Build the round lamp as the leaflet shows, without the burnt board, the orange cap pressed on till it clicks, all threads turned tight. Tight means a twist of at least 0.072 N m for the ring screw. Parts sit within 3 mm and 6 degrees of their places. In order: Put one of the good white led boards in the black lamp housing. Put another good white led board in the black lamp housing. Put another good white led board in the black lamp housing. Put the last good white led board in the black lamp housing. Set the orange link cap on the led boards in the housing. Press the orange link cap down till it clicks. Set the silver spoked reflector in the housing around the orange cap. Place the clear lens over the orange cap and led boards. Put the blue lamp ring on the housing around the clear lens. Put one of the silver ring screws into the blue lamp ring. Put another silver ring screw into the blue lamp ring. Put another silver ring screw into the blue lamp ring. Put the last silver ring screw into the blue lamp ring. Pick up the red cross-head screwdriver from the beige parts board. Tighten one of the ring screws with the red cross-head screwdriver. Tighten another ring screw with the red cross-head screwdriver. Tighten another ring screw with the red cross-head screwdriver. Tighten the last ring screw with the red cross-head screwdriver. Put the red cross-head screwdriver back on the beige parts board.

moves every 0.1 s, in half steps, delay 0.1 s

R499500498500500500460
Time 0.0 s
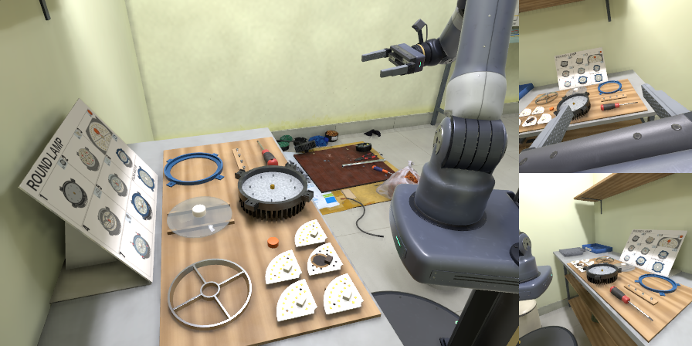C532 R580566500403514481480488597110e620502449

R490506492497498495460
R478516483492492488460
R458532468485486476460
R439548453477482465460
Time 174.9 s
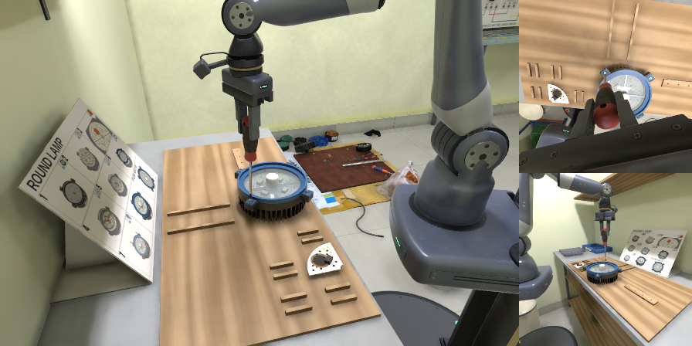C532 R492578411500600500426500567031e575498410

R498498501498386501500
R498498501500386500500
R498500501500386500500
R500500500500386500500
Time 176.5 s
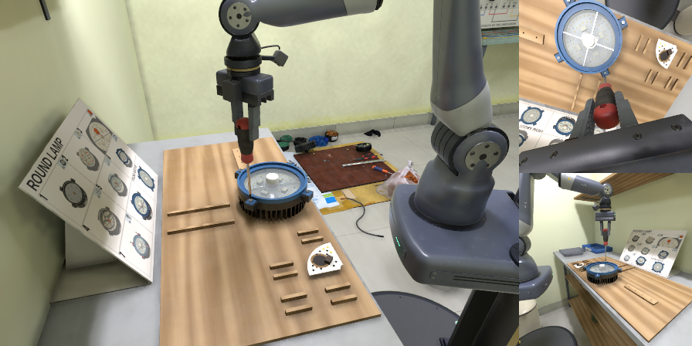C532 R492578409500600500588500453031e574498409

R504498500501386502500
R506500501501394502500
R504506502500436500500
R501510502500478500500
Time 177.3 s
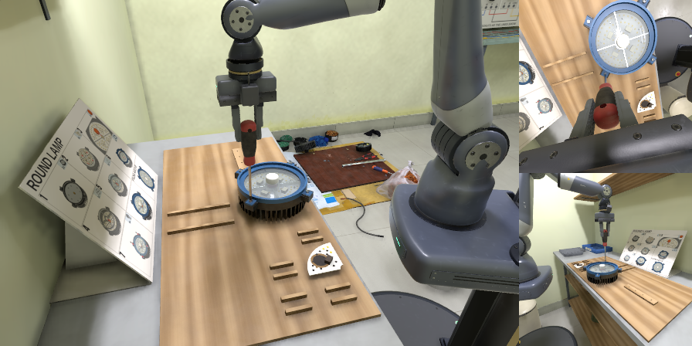C532 R492579409500600500597500523031e575498409

R501502502500508500500
R500502500500548500500
R498502501500592500500
R498502501500612500500
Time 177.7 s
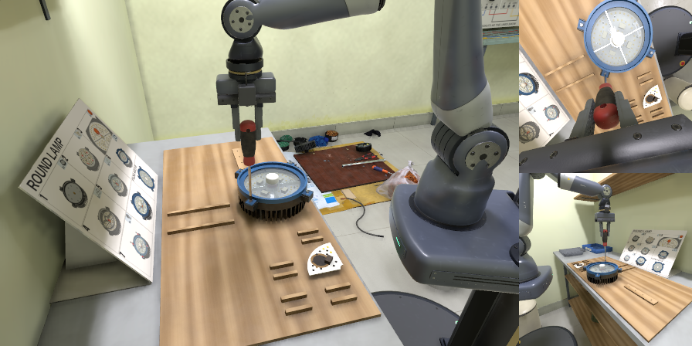C532 R492579409500600500599500489031e574498409

R498502501500616500500
R499502503500618500500
R498502504498618501500
R498502504498616501500
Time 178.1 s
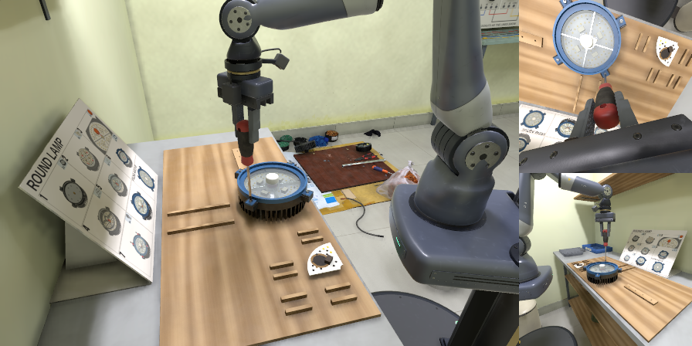C532 R492579410500600500557500418031e574498409

R499502503500618500500
R500502504500616500500
R500502504500618500500
R500502504500618500500
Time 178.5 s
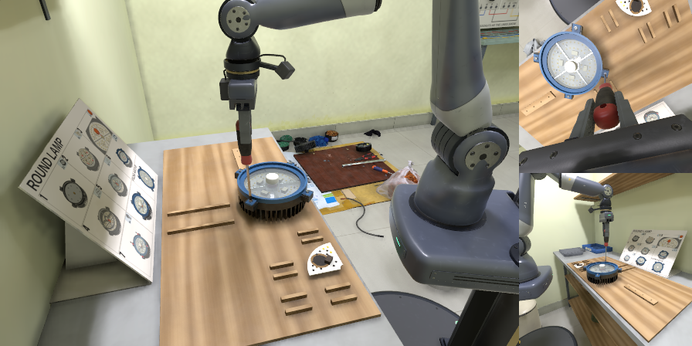C532 R491579410500600500475500403031e573498409

R502502503500618500500
R505502504501616502500
R505502504501618502500
R504502502500616500500
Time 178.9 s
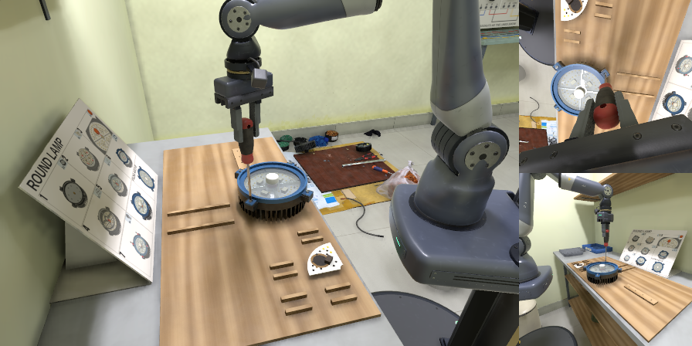C532 R492579411500600500411500455031e574498410

R502502503500618500500
R504502502500618500500
R504502502500618500500
R504502500500616500500
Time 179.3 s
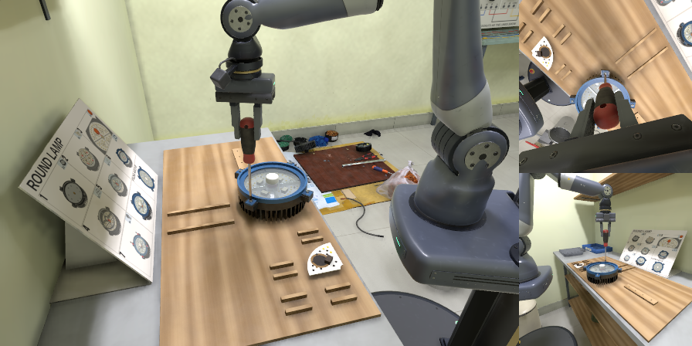C532 R492579411500600500407500538031e575498410

R504502500500618500500
R504502500500618500500
R502502499500608500500
R502496499500560500500
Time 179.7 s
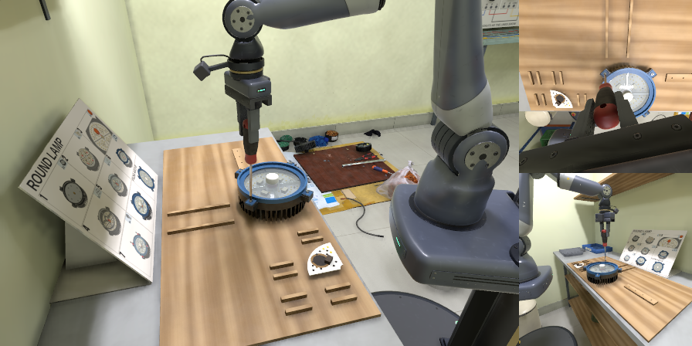C532 R493579411500600500466500594031e575498410

R501490502500506500500
R501488502500448500500
R501494502500408500500
R499498503500392500500
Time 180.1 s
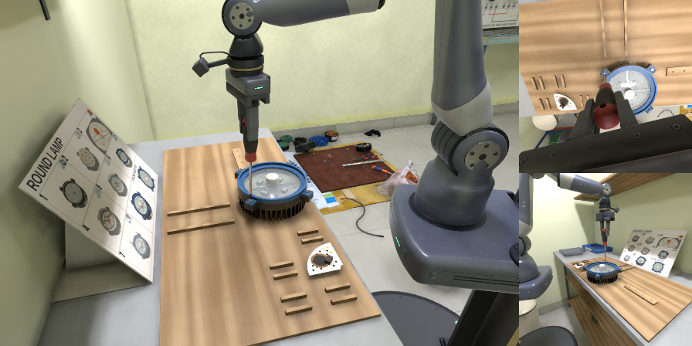C532 R493578411500600500440500580031e575498410

R499498503500388500500
R499498503500388500500
R498498501500388500500
R498500501498386501500
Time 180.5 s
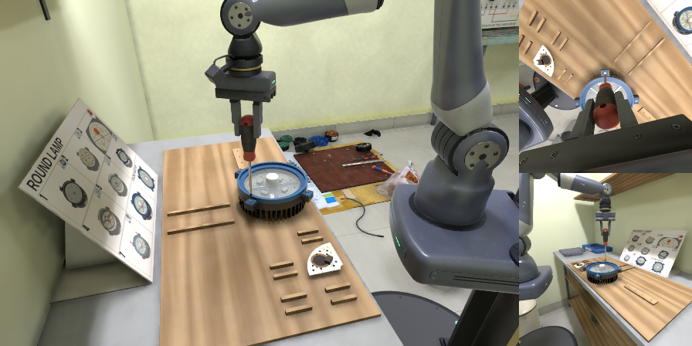C532 R492578411500600500400500510031e575498410

R500500500498386501500
R500498500500388500500
R499498498501386502500
R499498498500388500500
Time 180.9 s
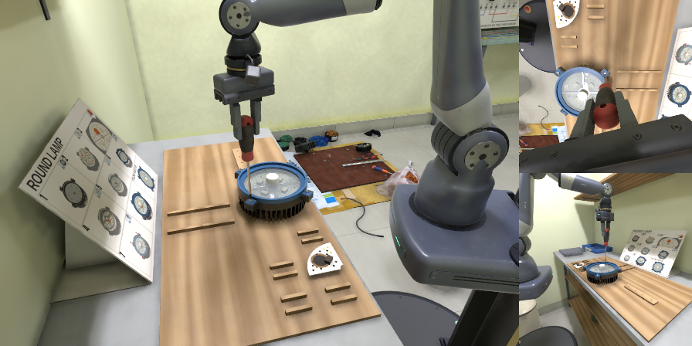C532 R491578411500600500427500432031e574498410

R502498499500388500500
R502498499500386500500
R502498499500386500500
R502498499500386500500
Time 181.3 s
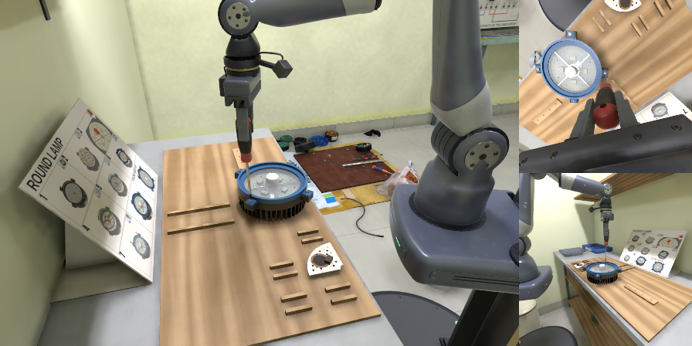C532 R491578410500600500503500400031e574498409

R503500498501388502500
R503498498499386503500
R503498498500388500500
R504498500500388500500
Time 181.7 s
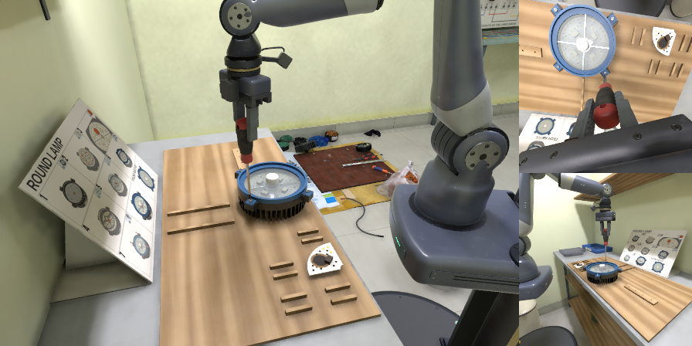C532 R492578409500600500576500435031e574498409

R504500500500388500500
R506498501500388500500
R504500502500396500500
R504506502500434500500
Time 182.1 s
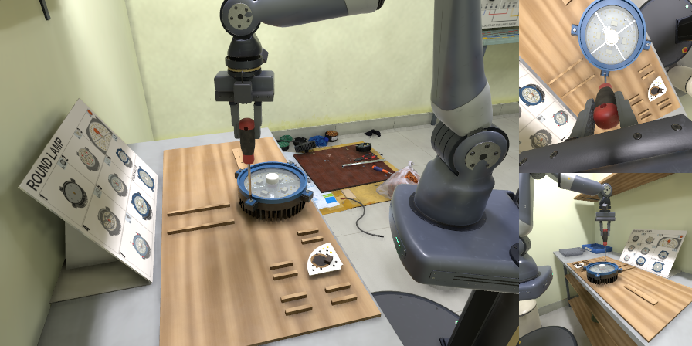C532 R492578409500600500599500512031e575498409

R503512501500476500500
hold
hold
hold
R500502500500548500500
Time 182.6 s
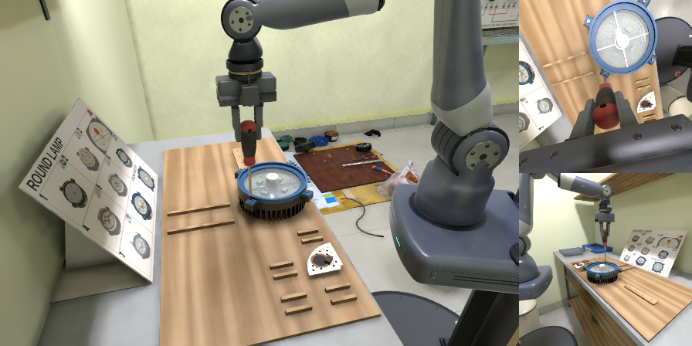C532 R492579409500600500597500523031e575498409

R498502501500596500500
R498502501500614500500
R498502501500616500500
R499502503500618500500
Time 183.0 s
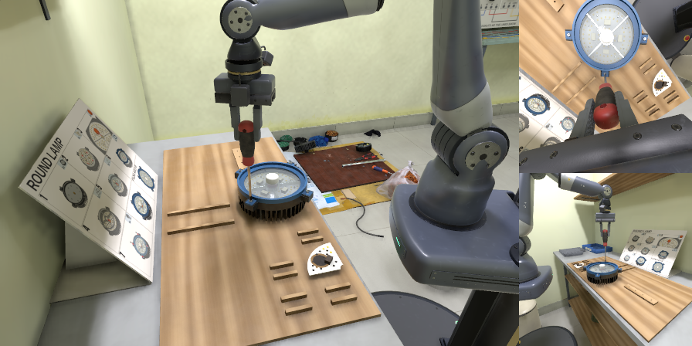C532 R492579409500600500591500458031e574498409

R498502504500618500500
R498502504500618500500
R500502504500616500500
R500502504500618500500
